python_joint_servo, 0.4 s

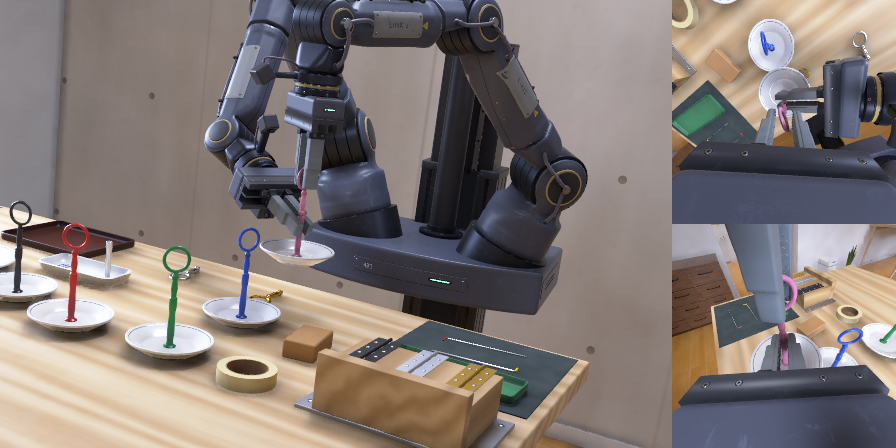R joints -8 35 -19 110 91 51 35, 536 -75 933, 47 79 -38, 86 -51 1, 9. L joints -49 58 -33 50 10 86 160, 535 -74 1003, 0 0 -100, -71 -70 0, 23. Torso joints 455. Camera 1753 424 1223, -92 -34 -21, -36 92 12
right.servo_j([-0.147, 0.610, -0.332, 1.924, 1.596, 0.889, 0.616])
right.gripper.move(0.009)
left.servo_j([-0.847, 1.014, -0.579, 0.880, 0.171, 1.498, 2.792])
left.gripper.move(0.023)
torso.move(0.455)

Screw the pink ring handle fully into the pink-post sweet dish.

right.gripper.move(0.000)
left.servo_j([-0.848, 1.013, -0.581, 0.882, 0.170, 1.496, 2.801])
left.gripper.move(0.000)
